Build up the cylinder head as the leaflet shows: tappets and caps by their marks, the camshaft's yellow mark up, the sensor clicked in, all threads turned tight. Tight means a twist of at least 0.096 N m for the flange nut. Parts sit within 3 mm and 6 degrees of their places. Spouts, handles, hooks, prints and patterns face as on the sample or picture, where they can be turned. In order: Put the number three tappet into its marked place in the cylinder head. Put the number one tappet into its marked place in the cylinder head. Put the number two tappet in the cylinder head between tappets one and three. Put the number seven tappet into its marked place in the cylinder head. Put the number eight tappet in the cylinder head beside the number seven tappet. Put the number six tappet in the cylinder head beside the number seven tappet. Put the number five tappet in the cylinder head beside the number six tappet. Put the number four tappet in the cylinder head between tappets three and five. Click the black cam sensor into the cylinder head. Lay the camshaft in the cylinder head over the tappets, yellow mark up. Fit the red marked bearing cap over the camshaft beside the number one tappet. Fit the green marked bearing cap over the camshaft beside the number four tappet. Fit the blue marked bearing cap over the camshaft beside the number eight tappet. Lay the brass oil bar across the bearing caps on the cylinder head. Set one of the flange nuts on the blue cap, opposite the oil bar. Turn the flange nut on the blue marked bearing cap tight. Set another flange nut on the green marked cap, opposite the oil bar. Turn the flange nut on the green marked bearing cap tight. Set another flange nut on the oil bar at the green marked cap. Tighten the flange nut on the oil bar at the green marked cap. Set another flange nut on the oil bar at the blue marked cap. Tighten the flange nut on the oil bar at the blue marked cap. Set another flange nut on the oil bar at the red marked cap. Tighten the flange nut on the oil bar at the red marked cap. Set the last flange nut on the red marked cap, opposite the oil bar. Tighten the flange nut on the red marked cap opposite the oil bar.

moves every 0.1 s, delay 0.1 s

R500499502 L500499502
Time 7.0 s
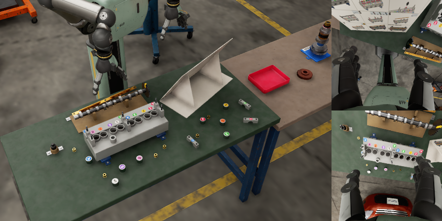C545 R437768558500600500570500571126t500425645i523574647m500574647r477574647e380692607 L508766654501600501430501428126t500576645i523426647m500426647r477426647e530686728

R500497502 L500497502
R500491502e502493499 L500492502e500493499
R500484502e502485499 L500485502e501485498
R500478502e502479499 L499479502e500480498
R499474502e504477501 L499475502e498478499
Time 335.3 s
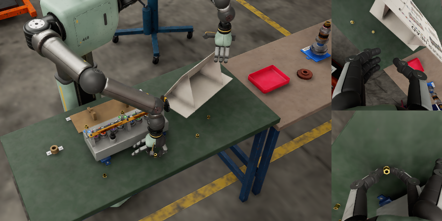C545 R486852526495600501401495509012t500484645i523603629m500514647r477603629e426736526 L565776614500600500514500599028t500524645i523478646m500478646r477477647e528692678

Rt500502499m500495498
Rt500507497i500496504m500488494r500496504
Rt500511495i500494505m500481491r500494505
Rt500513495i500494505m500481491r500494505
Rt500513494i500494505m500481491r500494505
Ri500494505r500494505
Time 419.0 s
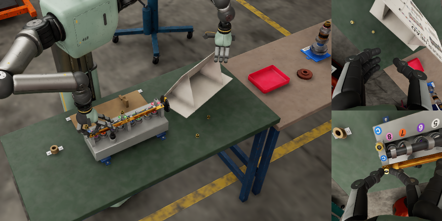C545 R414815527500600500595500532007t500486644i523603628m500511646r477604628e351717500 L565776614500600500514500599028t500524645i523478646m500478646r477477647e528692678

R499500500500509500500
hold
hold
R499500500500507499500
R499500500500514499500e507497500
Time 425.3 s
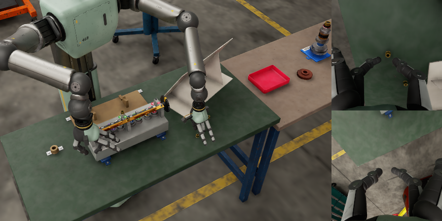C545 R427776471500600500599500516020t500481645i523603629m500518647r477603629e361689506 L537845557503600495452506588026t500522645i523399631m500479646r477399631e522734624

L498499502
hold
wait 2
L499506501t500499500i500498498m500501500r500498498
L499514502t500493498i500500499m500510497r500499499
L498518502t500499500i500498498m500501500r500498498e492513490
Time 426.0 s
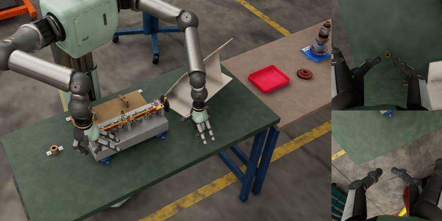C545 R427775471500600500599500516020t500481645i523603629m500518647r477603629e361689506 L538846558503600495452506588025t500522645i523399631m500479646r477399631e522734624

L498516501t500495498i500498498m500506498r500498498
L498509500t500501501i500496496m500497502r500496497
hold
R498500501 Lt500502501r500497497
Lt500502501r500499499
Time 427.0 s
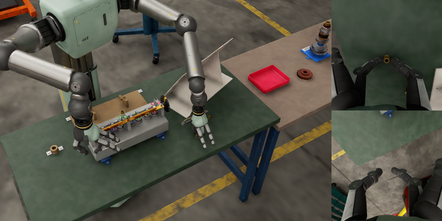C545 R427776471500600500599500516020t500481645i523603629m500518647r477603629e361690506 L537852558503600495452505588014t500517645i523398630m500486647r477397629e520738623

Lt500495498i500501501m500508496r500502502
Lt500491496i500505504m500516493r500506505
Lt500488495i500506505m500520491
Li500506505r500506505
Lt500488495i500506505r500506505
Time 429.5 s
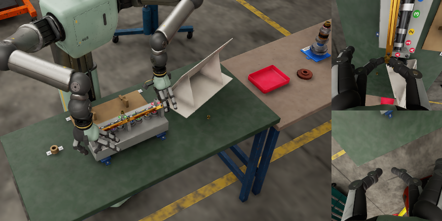C545 R427776471500600500599500516020t500481645i523603629m500518647r477603629e361690506 L494808574504600492449509585008t500514645i523421645m500488646r477414642e527711636

L497501501
hold
hold
hold
hold
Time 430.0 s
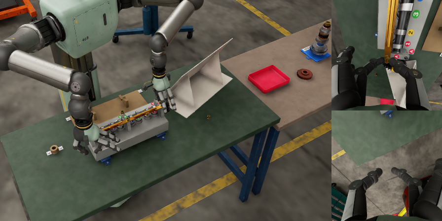C545 R427776471500600500599500516020t500481645i523603629m500518647r477603629e361690506 L493809574504600493449509585008t500514645i523421645m500488646r477414642e527712636

hold
Li500493497m500518492r500497498
Li500492496r500496497
Li500492496r500496497
Li500492495r500495496
Li500492495r500493495
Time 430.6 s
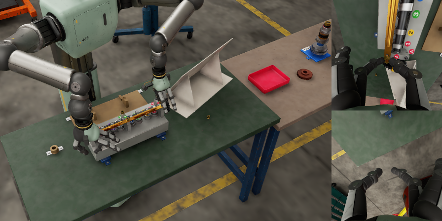C545 R427776471500600500599500516020t500481645i523603629m500518647r477603629e361690506 L493809574504600493449508585008t500514645i523413641m500488646r477410639e527712636

Li500493495r500493495
Li500493495r500493495
Li500493495r500494495
hold
hold
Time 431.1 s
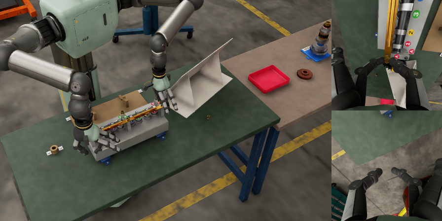C545 R427776471500600500599500516020t500481645i523603629m500518647r477603629e361690506 L493809574504600493449508585008t500514645i523402633m500488646r477401632e527712636

L500501500
L501503500501500500500
L501505501
L499505500
L498506500
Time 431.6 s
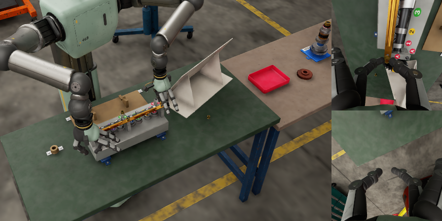C545 R427776471500600500599500516020t500481645i523603629m500518647r477603629e361690506 L494811574504600493449508585008t500514645i523401632m500488646r477399631e528712636

L498506500
L498505501
L498504501
hold
hold
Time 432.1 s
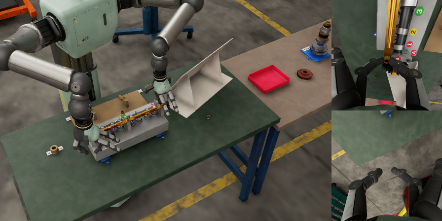C545 R428776471500600500599500516020t500481645i523603629m500518647r477603629e361690506 L494814574504600493449508585008t500514644i523401632m500488646r477399631e528714635

L498501500
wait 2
L499500500501511499500
L499500500502525499500e498494497
L499500500503539499500
L498500500504549499500
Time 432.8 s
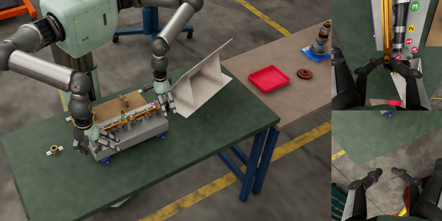C545 R427776471500600500599500516020t500481645i523603629m500518647r477603629e361690506 L494814574503600494465507593008t500514644i523401632m500488646r477399631e527713635

L499500500504554499500
L499500500503554500500e495490493
L499500500502555500500
L499500500502556500500
L499500500501555500500e494490493
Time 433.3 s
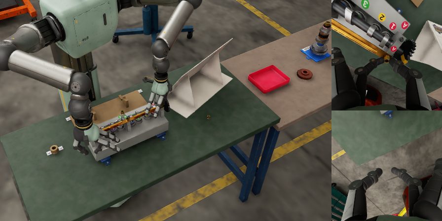C545 R427776471500600500599500516020t500481645i523603629m500518647r477603629e361690506 L494814574501600499559501581008t500514644i523401632m500488646r477399631e525708632

L499500500500554499500
L499500500500555499500
L499500500500556499500
L499500500500555499500e494490494
L499500500500555499500
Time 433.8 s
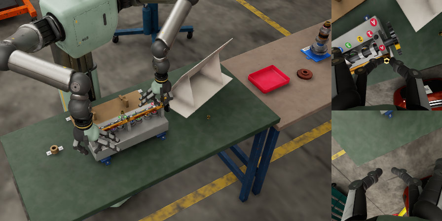C545 R427776471500600500599500516020t500481645i523603629m500518647r477603629e361690506 L494814574500600500600500490008t500514644i523401632m500488646r477399631e522702630

L499499500500555500500
L499499500500555500500
L499500500499555499500e498498498
L499500500499555499500
L499499500500555499500e501503499
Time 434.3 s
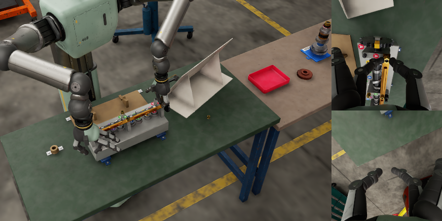C545 R427776471500600500599500516020t500481645i523603629m500518647r477603629e361690506 L494814574500600500542500409008t500514644i523401632m500488646r477399631e520697628

L499499500500555499500
L499500500500555500500e501503500
L499499500500555500500e501504500
L499499500500555500500
L499500500499555499500e501502500
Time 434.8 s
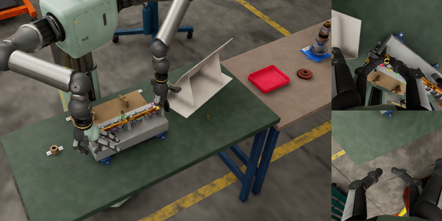C545 R427776471500600500599500516020t500481645i523603629m500518647r477603629e361690506 L494814574500600500443500418008t500514645i523401632m500488646r477399631e520697628

L499499499499555499500
L499499500500556500500e502505500
L499499500500556500500
L498500499500551500500
L498499500500532499500
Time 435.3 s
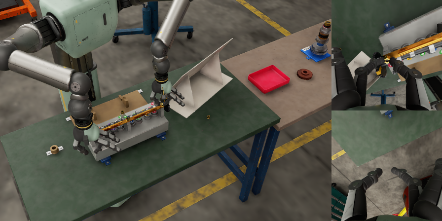C545 R427776471500600500599500516020t500481645i523603629m500518647r477603629e361690506 L494814574500600500400500507008t500515645i523401632m500489646r477399631e519696628

L498499500500511500500
hold
hold
L498499500500499500500t500491496i500498498m500513494r500498498
L498499500500498500500t500497499i500499499m500505498r500499499
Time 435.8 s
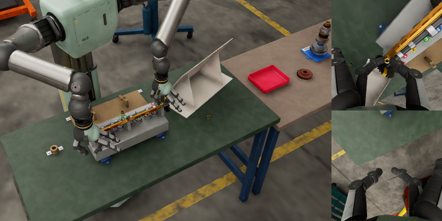C545 R428776471500600500599500516020t500481645i523603629m500518647r477603629e361690506 L494814574500600500406500535008t500515645i523401632m500489646r477399631e518694627

L498500500500495500500t500501500i500501500m500499500r500500501
L498500500500488500500i500501501r500501501
L498500500500471500500t500501500
L498500500500453500500t500501500m500499500
L498500500500444500500t500503500m500498500
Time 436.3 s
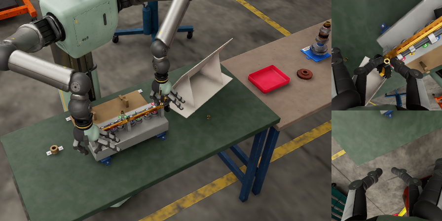C545 R427776471500600500599500516020t500481645i523603629m500518647r477603629e361690506 L494814574500600500401500513012t500517645i523400632m500486646r477401632e519696628

L499500501500443500500t500503499m500498499r500499499
L498500501500444500500m500498499r500499499
L498500501501443500500t500501500r500496497e504513501
L498500500501443500500i500498498r500495495
L498499499500442500500m500499501r500494495
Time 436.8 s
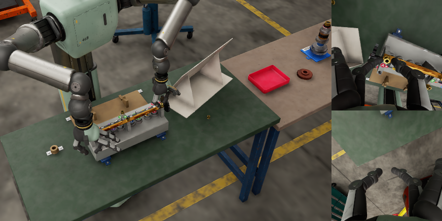C545 R428776471500600500599500516020t500481645i523603629m500518647r477603629e361690506 L494814574500600500440500420018t500519644i523401632m500483646r477404635e523704630

L498500500500442500500i500497497r500496496e504512502
L499500501500443500500
L499500501500443500500r500498498
L498500500500443500500r500498498
L498500500501443500500e502511500
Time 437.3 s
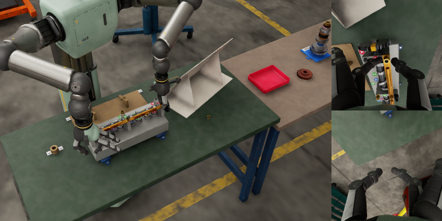C545 R427776471500600500599500516020t500481645i523603629m500518647r477603629e361690506 L494814574500600500543500410019t500520645i523401632m500482647r477399630e525710632

L498499500500443500500e501506500
L498499500500443500500e499500498
L498500501500443500500
L498500500500443500500e499502498
L498499500500443501500i500497497e499498499
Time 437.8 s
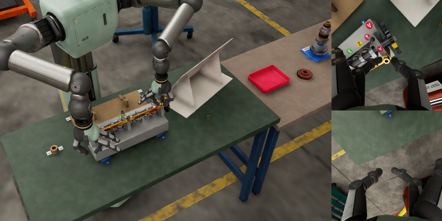C545 R427776471500600500599500516020t500481645i523603629m500518647r477603629e361690506 L494814574501600500600499496019t500520645i523401632m500482647r477398629e526713632

L498499500500443501500
L499499500500443500500e500505499
L499500501501443500500i500497498e499497498
L498499500500443500500
L498500500500443500500i500496496e500504499
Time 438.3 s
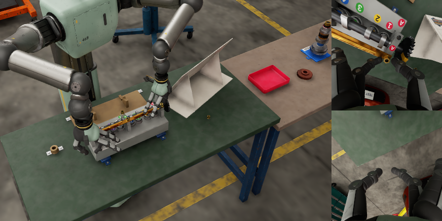C545 R428775471500600500599500516020t500481645i523603629m500518647r477603629e361690506 L494814574500600500551500586019t500520645i523401633m500482647r477398629e526712632

L498500501500447500500e498498497
L498499500500467500500
L498499500500488500500
hold
hold
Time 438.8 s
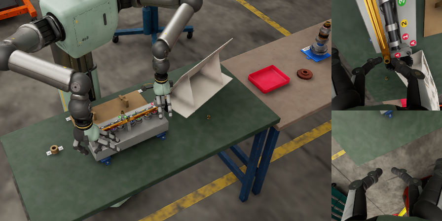C545 R427776471500600500599500516020t500481645i523603629m500518647r477603629e361690506 L494814574500600500481500598019t500520645i523398629m500482647r477398629e526712632

Lt500494499i500499499m500506498r500499499
hold
Lt500494499
Lt500494499m500505498
Lt500494499m500505498
hold
Lm500505498
hold
Lt500496499
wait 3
L498500500500524500500
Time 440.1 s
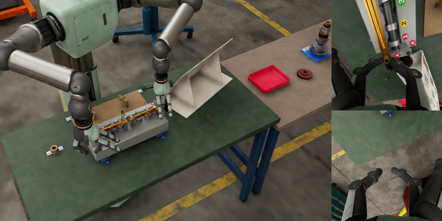C545 R427776471500600500599500516020t500481645i523603629m500518647r477603629e361690506 L494814574500600500482500598010t500514645i523397628m500486645r477397628e526712632

L498500500500548500500e497491497
L499500500500557500500
L498500500500558500500
L498500500499558499500e496489496
L498500500499558499500
